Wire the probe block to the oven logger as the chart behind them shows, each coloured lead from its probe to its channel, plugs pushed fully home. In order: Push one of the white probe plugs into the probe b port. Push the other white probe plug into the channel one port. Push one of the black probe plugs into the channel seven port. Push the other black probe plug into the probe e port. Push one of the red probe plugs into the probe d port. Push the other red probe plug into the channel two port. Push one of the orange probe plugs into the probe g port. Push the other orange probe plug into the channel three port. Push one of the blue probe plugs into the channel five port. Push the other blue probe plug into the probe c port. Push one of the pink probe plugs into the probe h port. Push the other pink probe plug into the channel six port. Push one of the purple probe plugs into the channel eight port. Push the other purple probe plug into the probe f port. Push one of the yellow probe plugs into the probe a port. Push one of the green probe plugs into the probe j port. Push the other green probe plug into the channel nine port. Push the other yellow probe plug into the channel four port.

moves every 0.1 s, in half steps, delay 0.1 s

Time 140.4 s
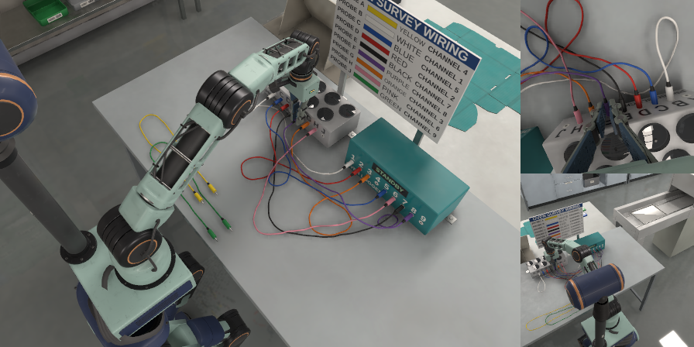C556 R523771480499600500437500578014e479674409

hold
R498498499
R490480494500500498500
R480460486
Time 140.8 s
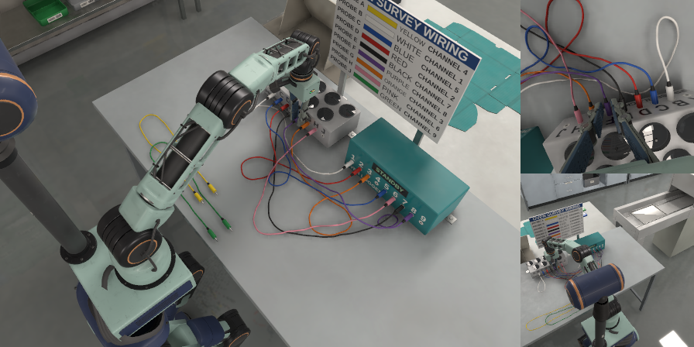C556 R523770480499600500437500578019e478672409

R457452467501506498500
R436462448500516500506
R425478436500532502500
R424492434500550502506
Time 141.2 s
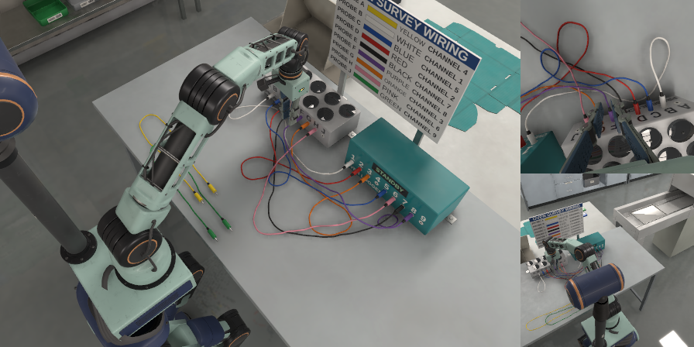C556 R512761471501600501444500583025e468657399

R421500431499560502500
R419500431499562502504
R420502433499562502500
R422500433498562500503
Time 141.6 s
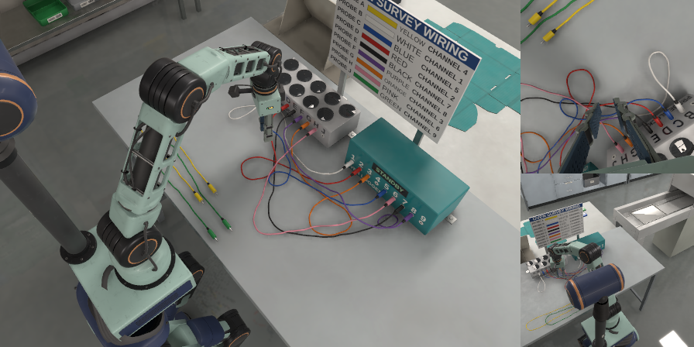C556 R494761456501600501486499599033e453646389

R424500432500562500500
R422502433500564502504
R422502433499562502500
R427502438499558502500
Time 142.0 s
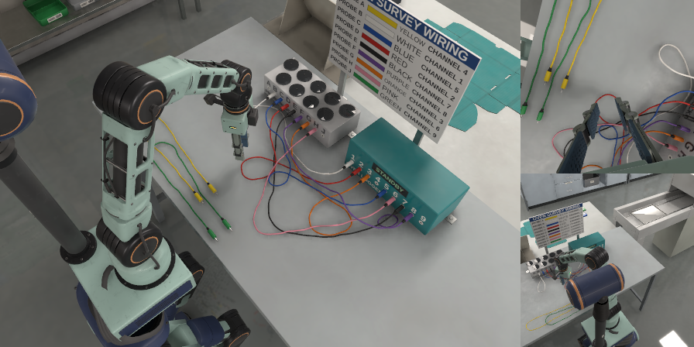C556 R477762441501600501534499594040e439639378

R456500461499536502500
R487500489
Re494500510
hold
